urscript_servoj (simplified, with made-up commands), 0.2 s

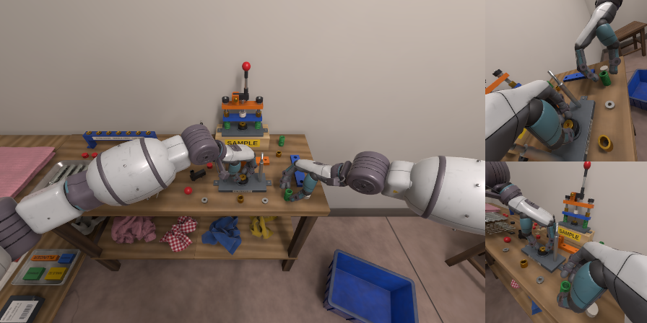R joints 90 66 -89 118 -122 29 -130, 627 -163 51, -9 41 -91, 94 33 6, 32, tips 21 31 153, 34 83 155, 9 83 155. L joints 79 39 -68 109 50 -55 15, 697 -2 51, 8 -5 -100, -64 77 -9, 20, tips 21 -36 153, 34 -77 154, 9 -75 155. Torso joints 443. Base. Head 0 46. Camera 214 0 620, 69 0 -72, 0 -100 0
right: servoj([1.5662, 1.1572, -1.5449, 2.0592, -2.1284, 0.5064, -2.2712])
right: rq_move(187)
right: set_thumb([0.021, 0.031, 0.153])
right: set_index([0.034, 0.083, 0.155])
right: set_middle([0.009, 0.083, 0.155])
left: servoj([1.3792, 0.6823, -1.1816, 1.8967, 0.8769, -0.9574, 0.2603])
left: rq_move(213)
left: set_thumb([0.021, -0.036, 0.153])
left: set_index([0.034, -0.077, 0.154])
left: set_middle([0.009, -0.075, 0.155])
set_torso([0.443])
set_base([0.000, 0.000, 0.0000])
set_head([-0.0035, 0.8026])

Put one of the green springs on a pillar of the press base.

right: servoj([1.5603, 1.1559, -1.5446, 2.0571, -2.1366, 0.5031, -2.2673])
right: rq_move(204)
right: set_thumb([0.021, 0.035, 0.153])
right: set_index([0.034, 0.078, 0.155])
right: set_middle([0.009, 0.078, 0.155])
left: servoj([1.3813, 0.6830, -1.1804, 1.8995, 0.8786, -0.9608, 0.2615])
left: rq_move(180)
left: set_thumb([0.021, -0.028, 0.153])
left: set_index([0.034, -0.086, 0.154])
left: set_middle([0.009, -0.086, 0.155])
set_base([0.000, 0.000, -0.0001])
